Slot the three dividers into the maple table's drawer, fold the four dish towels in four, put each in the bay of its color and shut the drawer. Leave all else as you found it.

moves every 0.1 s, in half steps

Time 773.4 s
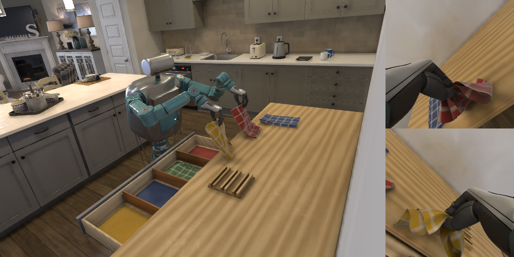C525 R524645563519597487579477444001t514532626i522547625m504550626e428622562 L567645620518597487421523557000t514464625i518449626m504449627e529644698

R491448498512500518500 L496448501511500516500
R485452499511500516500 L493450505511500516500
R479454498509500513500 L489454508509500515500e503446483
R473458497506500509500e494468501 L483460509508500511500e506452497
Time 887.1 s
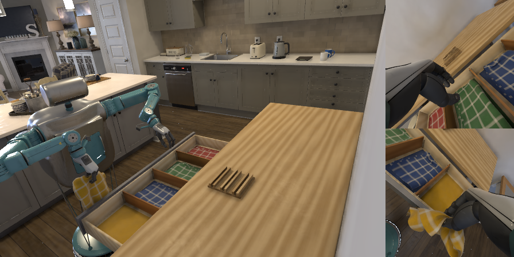C525 R365666486474595518578531445001t514532626i522547624m504550625e303614442 L448667553520597486421524556029t515475624i521432625m504431625e422613646

R528518478
R528520478
R529520480
R529520480
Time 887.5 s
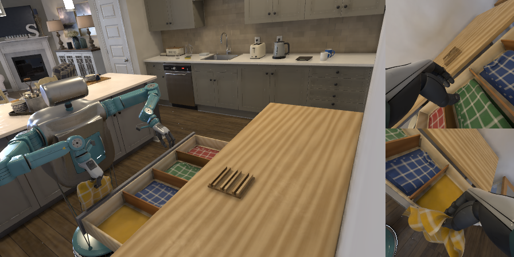C525 R370670482474595518578531445001t514532626i522547624m504550625e305617442 L448667553520597486421524556029t515475624i521432625m504431625e422613646

R529522480
R527522481500500498500
R527522481
R527520483
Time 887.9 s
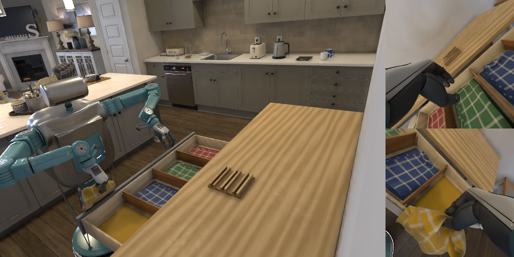C525 R377675478475595518578531445001t514532626i522547624m504550625e307620443 L448667553520597486421524556029t515475624i521432625m504431625e422613646

R526518485500500498500
R518514486
R511510492e504498501
R506504497498500498500
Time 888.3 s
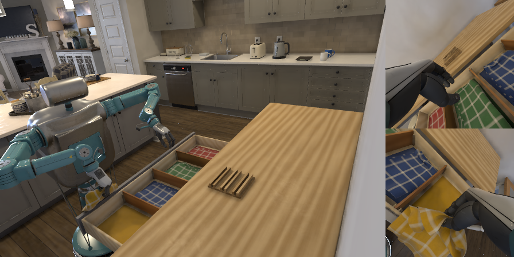C525 R380678475475595517578530445001t514532626i522547624m504550625e309621443 L448667553520597486421524556029t515475624i521432625m504431625e422613646

hold
hold
hold
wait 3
R504502497
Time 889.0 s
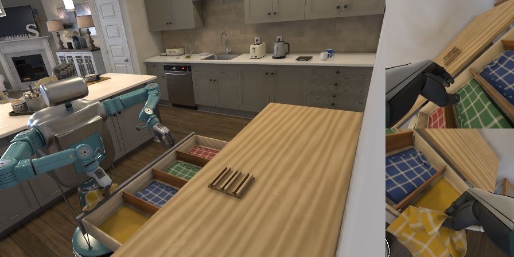C525 R380678475476596517578529445001t514532626i522547624m504550625e309621444 L448667553520597486421524556029t515475624i521432625m504431625e422613646

R509506494
R517512491
R522518486
R525522483
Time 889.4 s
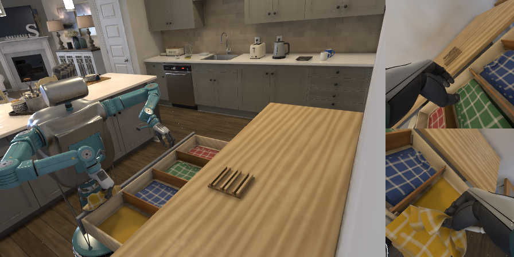C525 R384681473476596517578530445001t514532626i522547624m504550625e311622444 L448667553520597486421524556029t515475624i521432625m504431625e422613646

R527522483500500498500
R529522482
R529522482
R529522482498500498500
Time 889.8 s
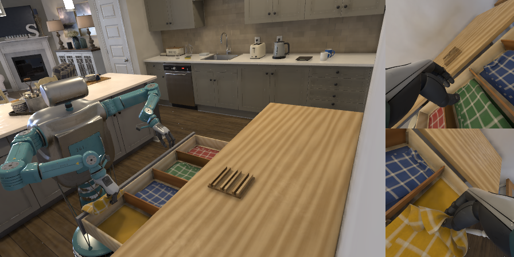C525 R390685469476596517578529445001t514532626i522547624m504550625e314625446 L448667553520597486421524556029t515475624i521432625m504431625e422613646

R527522483
R528524485
R526524485499500496500
R525524483
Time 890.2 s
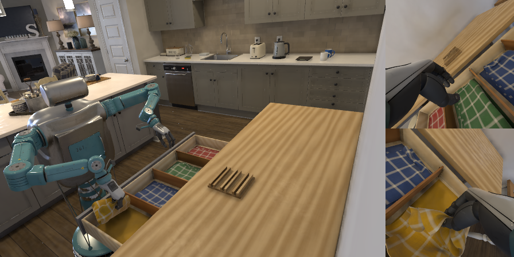C525 R395690466477596516578528445001t514532626i522547624m504550625e318628447 L448667553520597486421524556029t515475624i521432625m504431625e422613646

R523526483497500496500
R524526485e516508509
R524528485497500496500e516508509
R523528483497500496500
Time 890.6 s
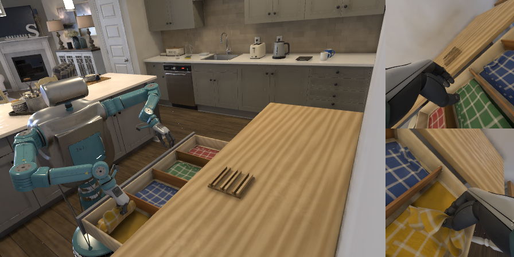C525 R400695463479597515579526444001t514532626i522547624m504550625e322630449 L448667553520597486421524556029t515475624i521432625m504431625e422613646

R521528484497500496500
R522528486497500494500
R522528486497500494500
R522530486497500496500
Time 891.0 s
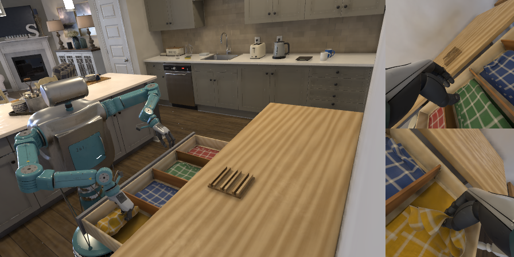C525 R405702459482598513580522444001t514532626i522547624m504550625e324634452 L448667553520597486421524556029t515475624i521432625m504431625e422613646

R521530484497500494500
R520530486497500494500
R520530486497500494500
R520530486497500494500
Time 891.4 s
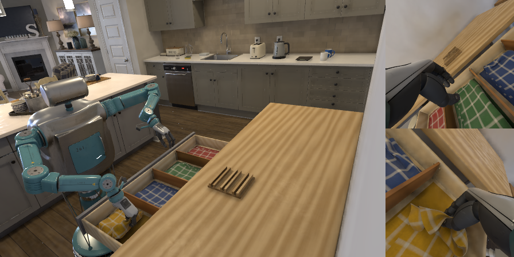C525 R410709455485598511580518443001t514532626i522547624m504550625e327638454 L448667553520597486421524556029t515475624i521432625m504431625e422613646

R518528488497500494500
R513520491
R507512495498500498500
R506506497
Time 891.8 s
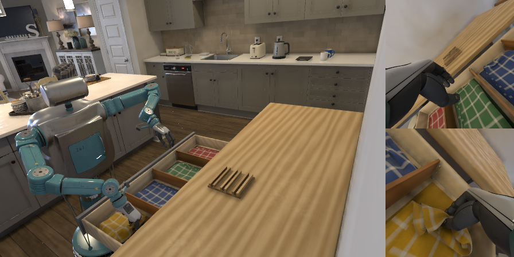C525 R413713453487599509581516443002t514532626i522547624m504550625e329641456 L448667553520597486421524556029t515475624i521432625m504431625e422613646

hold
hold
hold
R500500500500500502500
R502502500503500504500
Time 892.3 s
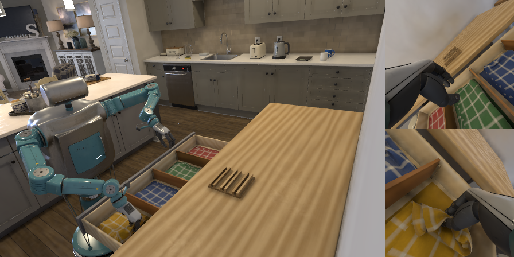C525 R413714453487599509581516443002t514532626i522547625m504550625e330641457 L448667553520597486421524556029t515475624i521432625m504431625e422613646

R504504497508500509500
R503506495511500514500
R506506497511500516500
R506508499509500517500
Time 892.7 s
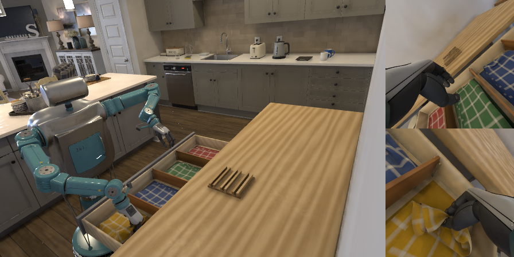C525 R414714453480597515579525444002t514532626i522547624m504550625e335642461 L448667553520597486421524556029t515475624i521432625m504431625e422613646

R504506499509500513500
R502504500505500507500
hold
R500502500
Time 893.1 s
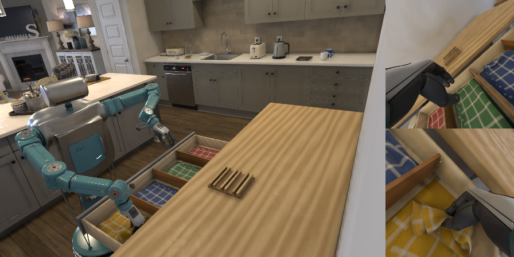C525 R414715453472594520577534446002t514532626i522547624m504550625e339642466 L448667553520597486421524556029t515475624i521432625m504431625e422613646

hold
hold
Rt504527491i497488495
Rt503519494i498495498m500499499
R500502500t502505498i500511502m500510500
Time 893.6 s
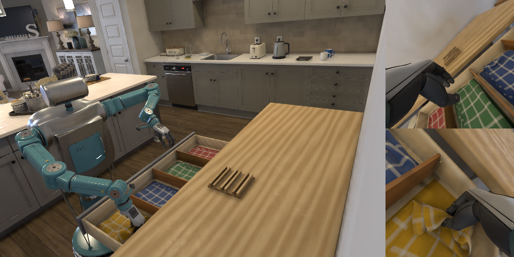C525 R414715453472594520577534446002t514533625i521550625m504551625e339642466 L448667553520597486421524556029t515475624i521432625m504431625e422613646

Rt502494499i500518501m500513500
Rt501491499i499518500m500517500
Rt500490500i499516499
Rt500495500i500506499m500506500
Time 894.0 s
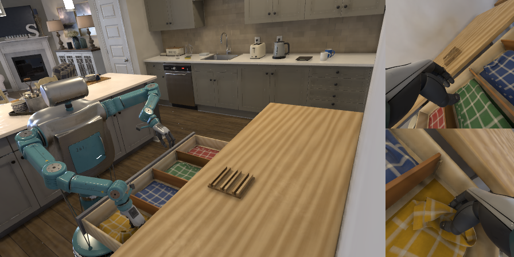C525 R414715453472594520577534446028t515526624i521570626m504569625e339642466 L448667553520597486421524556029t515475624i521432625m504431625e422613646

Rt500499500i500501500
Ri500498500
hold
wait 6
R500500500498500498500
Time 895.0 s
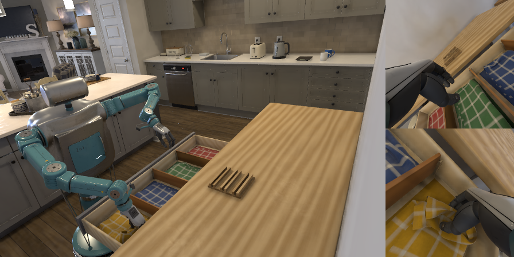C525 R414715453472594519577534446028t515525624i521569625m504569625e339642466 L448667553520597486421524556029t515475624i521432625m504431625e422613646

R502498498495500493500
R502496498489500486500
R501494496486500478500e467488466
R504494497483500475500
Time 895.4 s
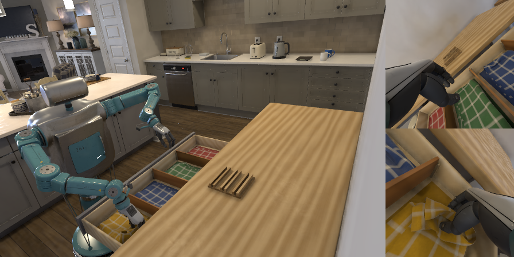C525 R415714452484598511580519443028t515525624i521569625m504569625e334641461 L448667553520597486421524556029t515475624i521432625m504431625e422613646

R504492497483500475500
R504494497483500475500
R505490495483500473500
R506490497483500473500
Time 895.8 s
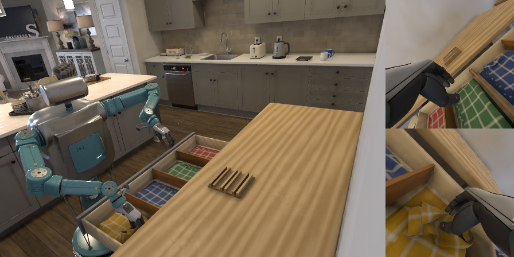C525 R417712450503600498581496442028t515525624i521568625m504569625e327641455 L448667553520597486421524556029t515475624i521432625m504431625e422613646

R506488497483500475500
R506484497483500477500
R506478497486500480500
R502470500491500487500e490490490
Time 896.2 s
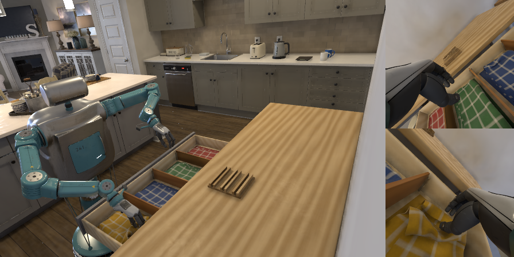C525 R418708450519597487579477444028t515525624i521568625m504569625e323643453 L448667553520597486421524556029t515475624i521432625m504431625e422613646

R498464500
R496458501
R494456503
R491454508502500502500
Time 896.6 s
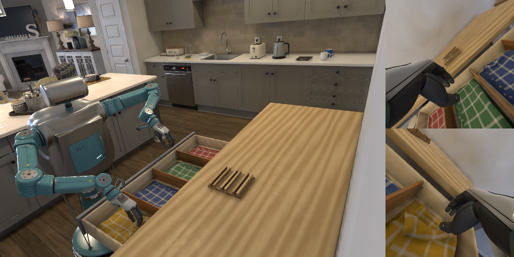C525 R417699450520597486579476444028t515525624i521568625m504569625e321638451 L448667553520597486421524556029t515475624i521432625m504431625e422613646

R486458511503500506500
R478460514506500509500
R471462518508500511500e490464488
R471462520508500511500
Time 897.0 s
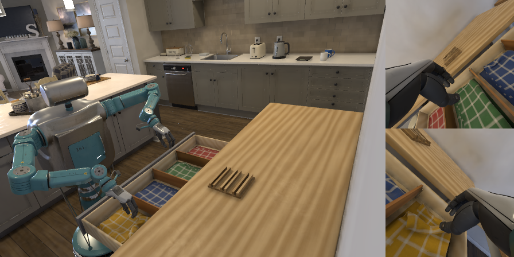C525 R412691454514599491580483443028t515525624i521568625m504569625e318632448 L448667553520597486421524556029t515475624i521432625m504431625e422613646

R473466519506500511500
R478474514506500509500
R486484511503500507500
R495492505503500504500
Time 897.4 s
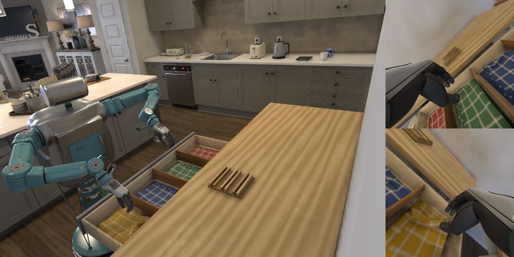C525 R408686457508599494581490442028t515525624i521568625m504569625e317628447 L448667553520597486421524556029t515475624i521432625m504431625e422613646

hold
hold
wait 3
R500502498
hold
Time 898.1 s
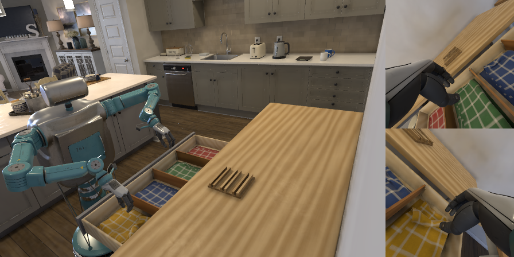C525 R408686457508600494581490442028t515525624i521568625m504569625e317628447 L448667553520597486421524556029t515475624i521432625m504431625e422613646

hold
hold
R499504504t500504500i500495500m500495500
R498510509498500498500
R497520517497500494500t500504500i500495500m500495500
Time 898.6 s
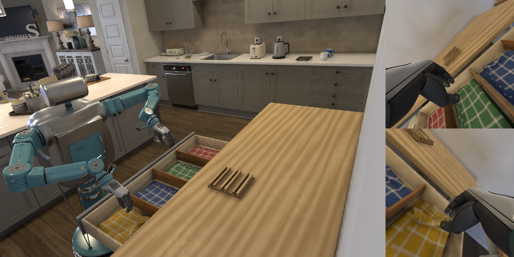C525 R408688458509599493581489442021t515529624i521564625m504565625e317629447 L448667553520597486421524556029t515475624i521432625m504431625e422613646

R497526525494500491500t500504500i500495500m500495500
R495532529494500491500t500504500
R494534532494500491500t500499500i500499500m500499500
R494536532494500491500t500504499i500496499m500498499
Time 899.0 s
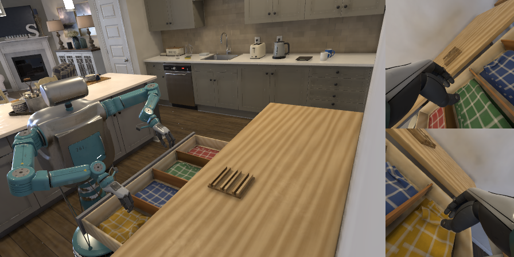C525 R407694464516598489580481443015t515531624i521561625m504561625e317634448 L448667553520597486421524556029t515475624i521432625m504431625e422613646

R493536530494500491500t500501500i500499500m500499500
R495536529494500491500t500503500i500498500m500499500e510524510
R497536525494500491500t501506499i500496499m500498500
R498536521495500493500t500500501i500501500m501500500
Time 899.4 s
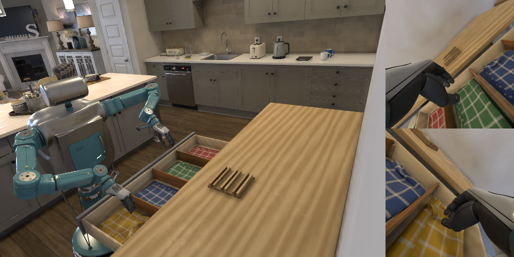C525 R406702470522596485579473444007t516536624i521557625m504559625e319640450 L448667553520597486421524556029t515475624i521432625m504431625e422613646

R500536512495500495500t500499500m500501500
R503536504495500495500
R504536501497500494500
R504536501497500494500t500499500
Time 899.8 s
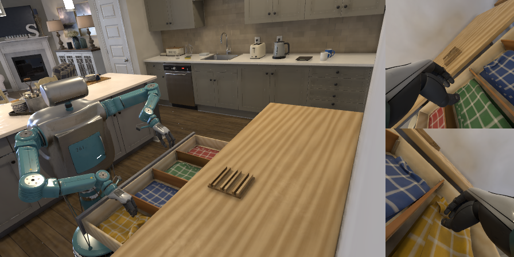C525 R407710471526595482577469445011t515534624i521560625m504561625e319646452 L448667553520597486421524556029t515475624i521432625m504431625e422613646

R506534499497500494500
R509526496
R515516493497500496500e510504508
R518508488
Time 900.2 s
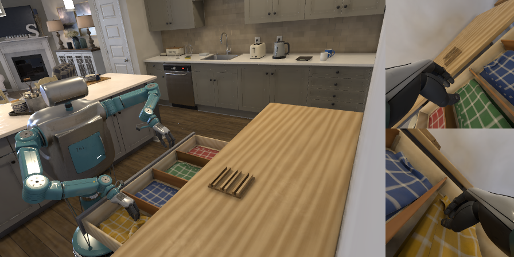C525 R410714469528594480576465446012t515533624i521560625m504561625e321649454 L448667553520597486421524556029t515475624i521432625m504431625e422613646

R522502486
R524500485500500498500
R524498487
R522500488498500498500
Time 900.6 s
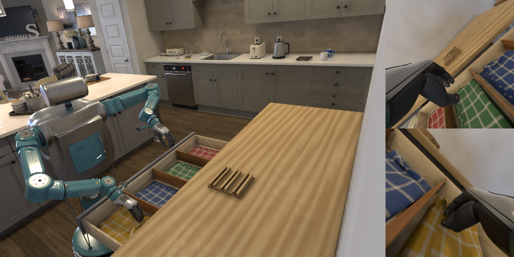C525 R415714466529593479576464446012t515533624i521560625m504561625e323650456 L448667553520597486421524556029t515475624i521432625m504431625e422613646

R522500486
R522500486500500498500
R524498485500500498500
R524500485497500496500
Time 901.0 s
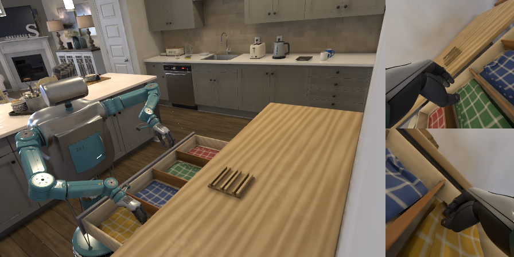C525 R420714463530593478576463446012t515533624i521560625m504561625e325650457 L448667553520597486421524556029t515475624i521432625m504431625e422613646

R524500487e514496508
R522500488e514494508
R522496486499500496500e512496508
R522496488
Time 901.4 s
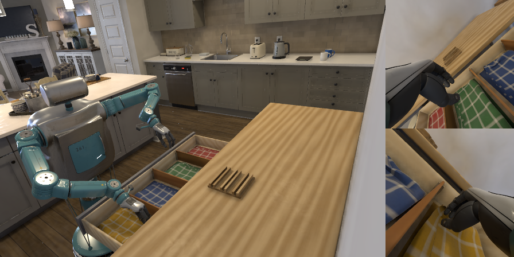C525 R424714460532592478575461446012t515533624i521560625m504561625e328649459 L448667553520597486421524556029t515475624i521432625m504431625e422613646

R522496488498500498500
R516490489498500498500
R511482492
R505472495500500500500
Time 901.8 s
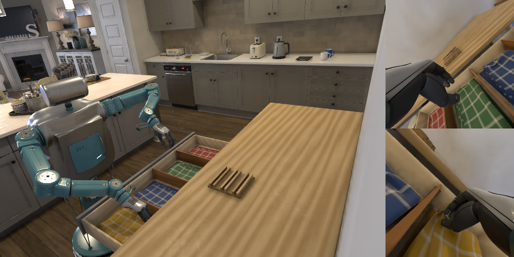C525 R428711458533592477575460447012t515533624i521560625m504561625e330648460 L448667553520597486421524556029t515475624i521432625m504431625e422613646

R499466496500500502500
R493462497503500504500
R487462496503500506500
R477458498506500509500e485462474
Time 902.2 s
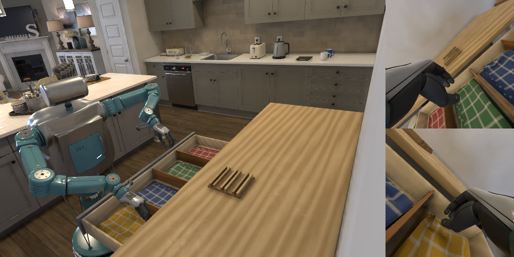C525 R426703458530593478576463446012t515533624i521560625m504561625e328644457 L448667553520597486421524556029t515475624i521432625m504431625e422613646

R469456498508500511500e480456471
R465456497509500513500
R463456497509500513500
R461456497509500513500
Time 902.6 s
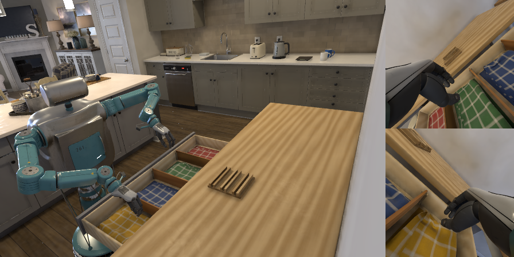C525 R417694457522596484578473444012t515533624i521560625m504561625e323635451 L448667553520597486421524556029t515475624i521432625m504431625e422613646

R463456499509500513500
R465456499509500513500
R467460498509500513500e479462486
R475470497506500509500
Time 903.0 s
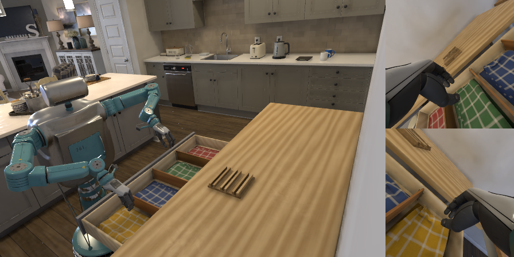C525 R410685457514599490580483443012t515533624i521560625m504561625e318628447 L448667553520597486421524556029t515475624i521432625m504431625e422613646

R484482499503500506500
R492492500
hold
hold
hold
